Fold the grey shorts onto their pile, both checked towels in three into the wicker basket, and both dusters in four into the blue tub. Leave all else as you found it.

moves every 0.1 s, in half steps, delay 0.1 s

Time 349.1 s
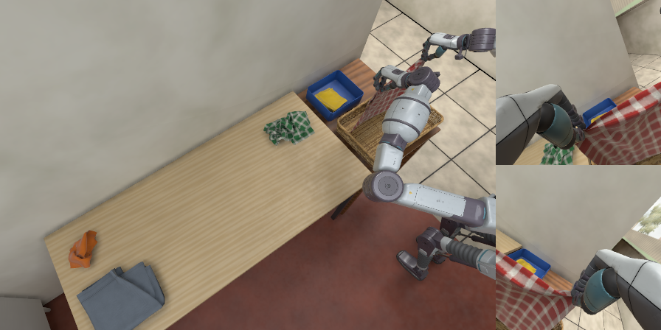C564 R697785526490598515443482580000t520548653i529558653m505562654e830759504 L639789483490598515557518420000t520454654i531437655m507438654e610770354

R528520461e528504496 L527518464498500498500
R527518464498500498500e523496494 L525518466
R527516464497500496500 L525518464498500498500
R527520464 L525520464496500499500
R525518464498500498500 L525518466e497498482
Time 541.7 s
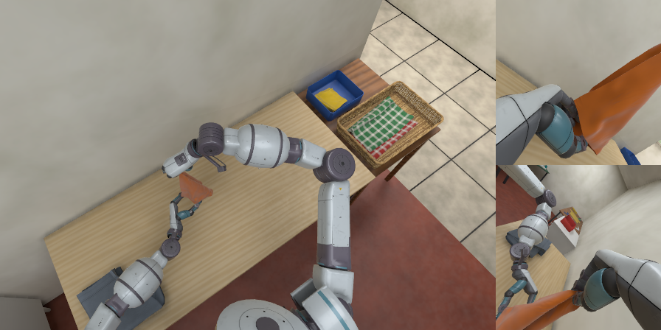C564 R420760368469592526415486449000t520549654i531562655m506559653e563750366 L423835366572517567568499427031t522468653i530416655m506417654e351794216

hold
L500500500
hold
hold
hold
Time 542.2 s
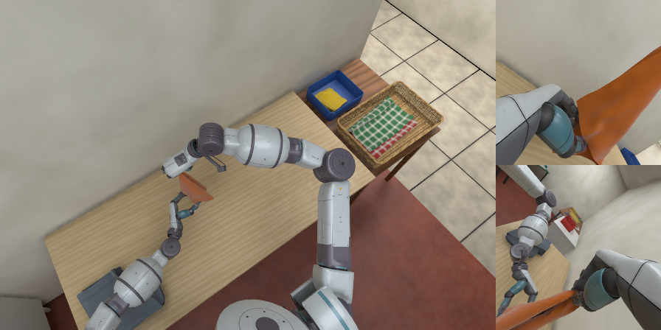C564 R420760368469592526415486449000t520549654i531562655m506559653e563750366 L423835366572517567568500427031t522468653i530416655m506417654e351794216

hold
hold
hold
hold
hold
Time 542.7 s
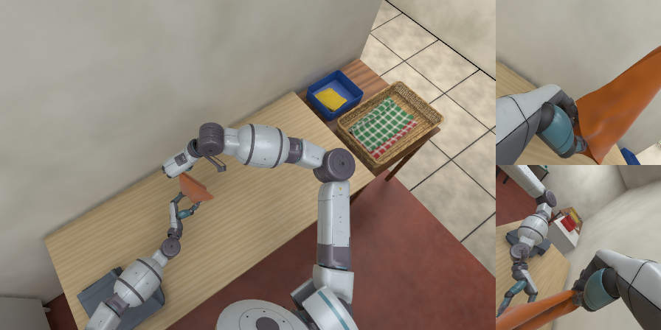C564 R420760368469592526415486449000t520549654i531562655m506559653e563750366 L423835366572517567568500427031t522468653i530416655m506417654e351794216

hold
hold
hold
hold
hold
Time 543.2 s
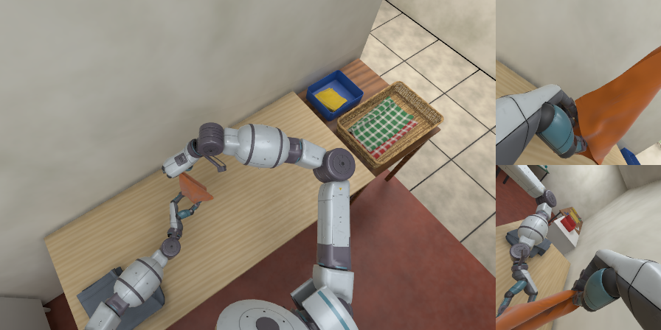C564 R420760368469592526415486449000t520549654i531562655m506559653e563750366 L423835366572517567568500427031t522468653i530416655m506417654e351794216

hold
hold
hold
hold
hold
hold
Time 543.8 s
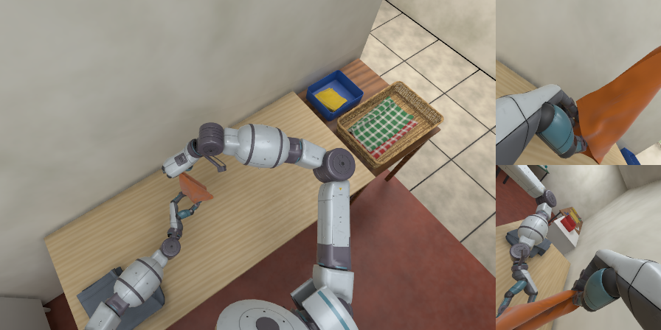C564 R420760368469592526415486449000t520549654i531562655m506559653e563750366 L423835366572517567568500427031t522468653i530416655m506417654e351794216

hold
hold
hold
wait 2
R500498500 L498498500502506500500t500503500i500497500m500496501
R500494500 L496496501502512500500t500505500i500495500m500495501
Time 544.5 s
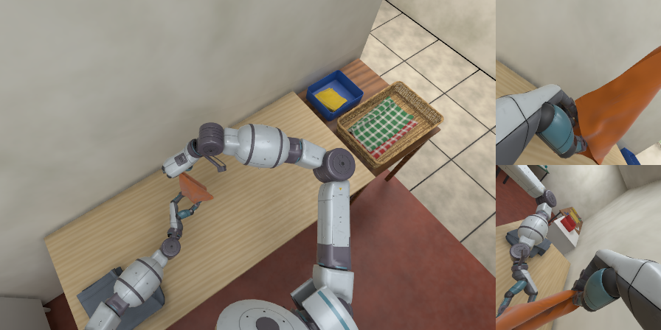C564 R420760368469592526415486449000t520549654i531562655m506559653e563750366 L423835366572517567568500427031t522468653i530416655m506417654e351794216

R500490500e502490498 L492494499500518500500
R500488500 L492490499500522500500m500498500
R500486500 L492488499500526500500
R500488500 L492490501500526500500
R500486500 L488490502500526500500
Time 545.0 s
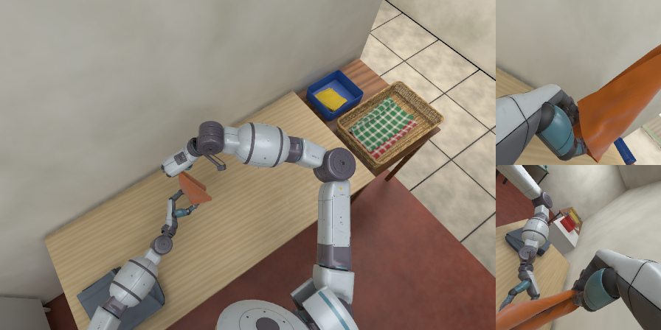C564 R420758368469592525415486449000t520549654i531562655m506559653e563749366 L422833366583517554555500416041t521472653i530411655m506412655e352803211

R500486500 L488490502502526500500
R500486500 L488488502502524500500
R500486500 L490488502502524500500
R500486500 L492486503500526500500
R500488500 L492488503500526500500
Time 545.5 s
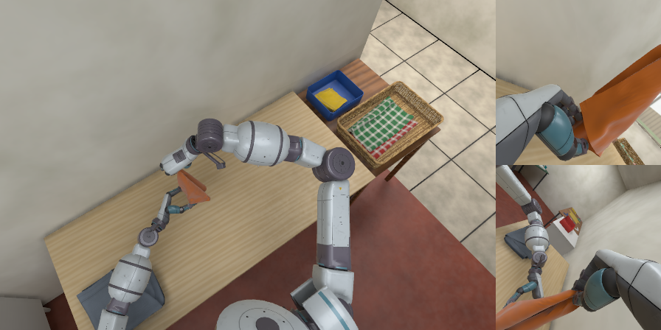C564 R420754368469592525415486449000t520549654i531562655m506559653e562747365 L419830365593518533534501406041t521472653i530411655m506411655e357823211

R500488500 L493484505500526500500
R500486500 L492486503500526500500
R500486500 L491484505500526500500
R500488500 L491486505500524500500
R500490500 L493488505500520500500
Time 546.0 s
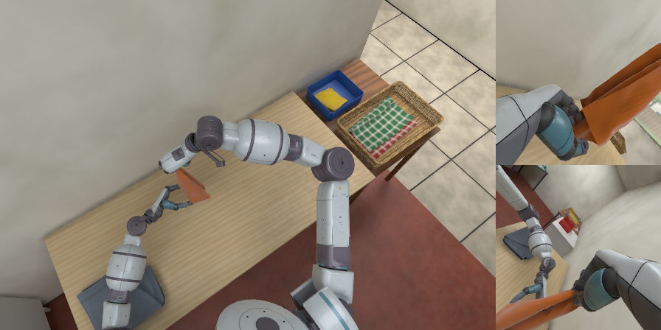C564 R420751368469592525415486449000t520549654i531562655m506559653e561746365 L417826365598518510510500401041t521472653i530411655m506411655e361827221

R500492500 L496490503500516500500
Re500494498
hold
L500500500500500500500
hold
